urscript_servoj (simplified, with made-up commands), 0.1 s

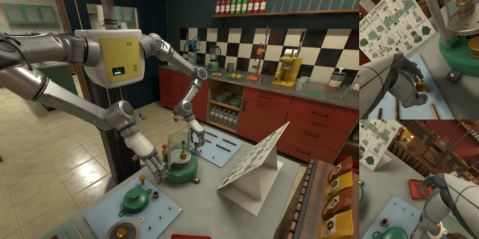R joints 84 64 -125 124 14 -52 119, 577 -231 227, 0 0 -100, 100 1 0, 104, tips 6 -31 123, 24 132 121, 7 133 122, -11 133 118. L joints 30 52 -85 114 -5 -65 98, 483 196 59, 0 0 -100, -100 0 0, 39, tips 14 -23 134, 26 -78 135, 7 -78 136, -11 -43 72. Torso joints 888. Base. Camera 980 -506 700, -59 65 -48, 74 67 0
right: servoj([1.4624, 1.1096, -2.1750, 2.1574, 0.2430, -0.9124, 2.0790])
right: rq_move(0)
right: set_thumb([0.006, -0.031, 0.123])
right: set_index([0.024, 0.132, 0.121])
right: set_middle([0.007, 0.133, 0.122])
right: set_ring([-0.011, 0.133, 0.118])
left: servoj([0.5261, 0.9021, -1.4861, 1.9895, -0.0852, -1.1430, 1.7058])
left: rq_move(160)
left: set_thumb([0.014, -0.023, 0.134])
left: set_index([0.026, -0.078, 0.135])
left: set_middle([0.007, -0.078, 0.136])
left: set_ring([-0.011, -0.043, 0.072])
set_torso([0.888])
set_base([0.000, 0.000, 0.0000])

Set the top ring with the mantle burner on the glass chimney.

right: servoj([1.4185, 1.1845, -2.1850, 2.0780, 0.1735, -0.7995, 2.0617])
right: set_index([0.025, 0.132, 0.121])
right: set_middle([0.007, 0.133, 0.121])
left: servoj([0.5261, 0.9012, -1.4864, 1.9882, -0.0852, -1.1432, 1.7056])
left: set_thumb([0.014, -0.022, 0.134])
left: set_index([0.026, -0.077, 0.135])
left: set_middle([0.007, -0.078, 0.135])
left: set_ring([-0.011, -0.043, 0.071])
set_base([0.000, 0.000, -0.0003])
